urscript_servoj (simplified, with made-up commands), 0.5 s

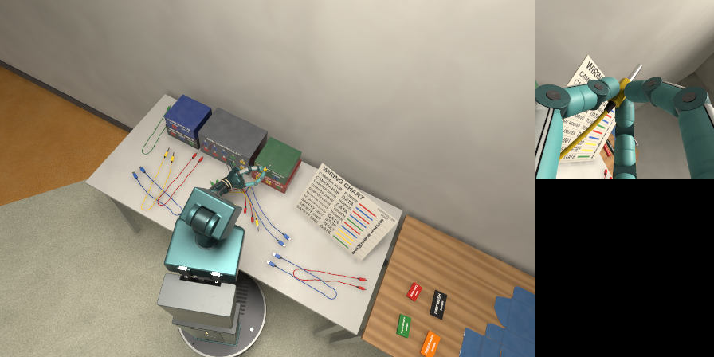R joints -18 0 116 -66 -58 110, 496 -104 1091, 37 -88 30, -85 -19 50, 9, tips 0 -15 152, 8 4 149, -13 7 152. Torso joints 680. Base. Camera -265 -141 2449, 47 0 -88, 15 -99 8
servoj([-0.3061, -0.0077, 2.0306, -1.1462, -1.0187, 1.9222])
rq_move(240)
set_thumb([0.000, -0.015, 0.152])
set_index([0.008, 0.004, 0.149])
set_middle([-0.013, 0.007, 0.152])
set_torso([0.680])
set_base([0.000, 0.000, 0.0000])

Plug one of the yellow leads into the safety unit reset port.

servoj([-0.3457, 0.0601, 2.1535, -1.1854, -1.0712, 1.7282])
rq_move(255)
set_thumb([0.000, -0.004, 0.147])
set_index([0.001, 0.000, 0.145])
set_middle([-0.001, -0.001, 0.145])
